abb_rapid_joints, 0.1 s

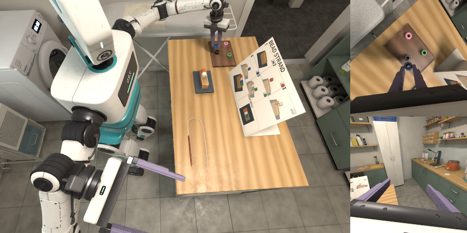R joints 11 73 60 142 -103 98 51, 372 -407 431, 95 -12 -29, -18 -96 -19, 128. L joints 52 67 -34 84 -107 97 75, 501 500 98, 19 -2 -98, 91 -38 18, 27. Torso joints 367. Base. Camera 381 -396 891, -6 43 -90, 99 15 1
T_ROB_R: MoveAbsJ [10.9,73.2,60.1,142.5,-102.7,98.5,50.7], vmax, fine, tool0;
T_ROB_R: g_MoveTo 128.0;
T_ROB_L: MoveAbsJ [52.4,66.8,-34.4,83.7,-107.3,97.0,74.9], vmax, fine, tool0;
T_ROB_L: g_MoveTo 26.9;
Set_torso [367.1];
Set_base [0.0,0.0,0.0];

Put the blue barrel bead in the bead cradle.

T_ROB_L: MoveAbsJ [52.1,65.8,-32.3,82.5,-101.4,98.9,79.8], vmax, fine, tool0;
T_ROB_L: g_MoveTo 22.0;
Set_base [0.1,0.0,0.0];
